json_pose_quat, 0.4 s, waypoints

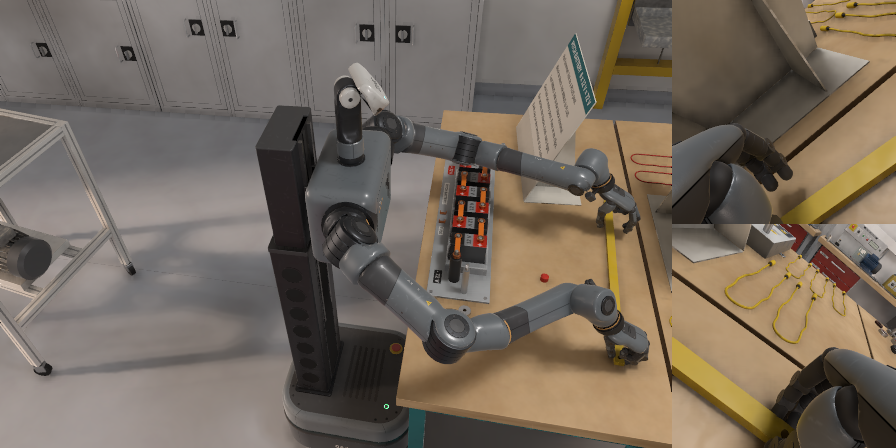R 732 -191 16, 0 1 -100, 100 -6 0, 16, tips 16 30 123, 25 62 125, 6 62 125, -13 41 58. L 762 242 44, 0 0 -100, -100 5 0, 52, tips 17 -13 124, 27 -81 125, 6 -81 124, -13 -40 67. Base. Camera 309 -1082 1229, -20 70 -68, 97 21 -7
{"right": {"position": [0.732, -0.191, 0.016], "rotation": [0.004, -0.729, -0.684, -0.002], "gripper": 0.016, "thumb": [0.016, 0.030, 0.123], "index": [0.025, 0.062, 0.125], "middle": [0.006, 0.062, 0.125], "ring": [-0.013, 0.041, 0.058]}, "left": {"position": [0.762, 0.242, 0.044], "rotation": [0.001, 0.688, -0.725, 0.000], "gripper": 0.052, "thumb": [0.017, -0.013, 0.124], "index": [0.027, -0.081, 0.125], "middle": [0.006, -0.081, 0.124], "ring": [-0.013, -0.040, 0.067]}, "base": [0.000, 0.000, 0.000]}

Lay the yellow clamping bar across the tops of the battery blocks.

{"right": {"position": [0.727, -0.255, 0.019], "rotation": [-0.001, -0.729, -0.685, -0.001], "gripper": 0.002, "thumb": [0.021, 0.061, 0.111], "index": [0.024, 0.047, 0.119], "middle": [0.006, 0.046, 0.117], "ring": [-0.013, 0.042, 0.056]}, "left": {"position": [0.762, 0.242, 0.045], "rotation": [0.001, 0.686, -0.728, 0.000], "gripper": 0.051, "index": [0.027, -0.082, 0.125], "ring": [-0.013, -0.040, 0.066]}, "base": [0.000, 0.000, -0.001]}
